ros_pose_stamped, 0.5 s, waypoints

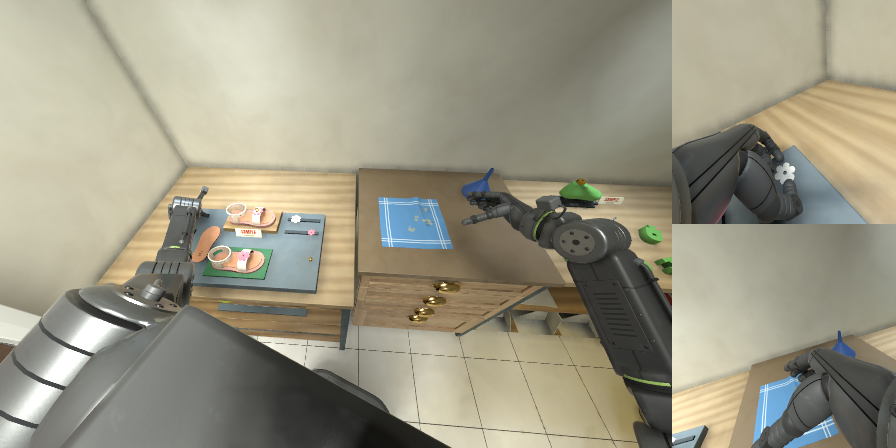R 579 -105 281, 3 84 -55, 100 -6 -5, 81, tips 13 -10 103, 18 89 104, 3 90 105, -11 90 102, -24 88 86. L 426 729 29, 44 7 -90, 16 -99 0, 14, tips 14 -21 91, 14 -58 92, 5 -36 62, -8 -34 55, -18 -33 50. Base. Camera 123 32 666, 57 26 -78, 41 -91 0
right_pose: {position: {x: 0.5788, y: -0.1049, z: 0.2810}, orientation: {x: -0.648, y: -0.595, z: -0.333, w: 0.341}}
right_gripper: {position: 0.0806}
right_thumb: {thumb_x: 0.0125, thumb_y: -0.0104, thumb_z: 0.1033}
right_index: {index_x: 0.0177, index_y: 0.0890, index_z: 0.1043}
right_middle: {middle_x: 0.0033, middle_y: 0.0896, middle_z: 0.1053}
right_ring: {ring_x: -0.0105, ring_y: 0.0899, ring_z: 0.1022}
right_little: {little_x: -0.0236, little_y: 0.0879, little_z: 0.0858}
left_pose: {position: {x: 0.4262, y: 0.7287, z: 0.0285}, orientation: {x: -0.971, y: -0.079, z: -0.226, w: 0.019}}
left_gripper: {position: 0.0139}
left_thumb: {thumb_x: 0.0140, thumb_y: -0.0207, thumb_z: 0.0905}
left_index: {index_x: 0.0144, index_y: -0.0581, index_z: 0.0917}
left_middle: {middle_x: 0.0053, middle_y: -0.0364, middle_z: 0.0620}
left_ring: {ring_x: -0.0084, ring_y: -0.0339, ring_z: 0.0554}
left_little: {little_x: -0.0179, little_y: -0.0327, little_z: 0.0502}
base: {forward: 0.0000, left: 0.0000, turn_left: 0.000}

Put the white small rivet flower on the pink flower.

right_pose: {position: {x: 0.5790, y: -0.1046, z: 0.2810}, orientation: {x: -0.647, y: -0.594, z: -0.333, w: 0.341}}
left_pose: {position: {x: 0.4267, y: 0.7282, z: 0.0273}, orientation: {x: -0.971, y: -0.079, z: -0.226, w: 0.019}}
left_gripper: {position: 0.0077}
left_thumb: {thumb_x: 0.0141, thumb_y: -0.0227, thumb_z: 0.0897}
left_index: {index_x: 0.0144, index_y: -0.0528, index_z: 0.0910}
left_middle: {middle_x: 0.0053, middle_y: -0.0364, middle_z: 0.0621}
left_ring: {ring_x: -0.0084, ring_y: -0.0340, ring_z: 0.0554}
left_little: {little_x: -0.0180, little_y: -0.0326, little_z: 0.0496}
base: {forward: 0.0000, left: -0.0001, turn_left: 0.000}
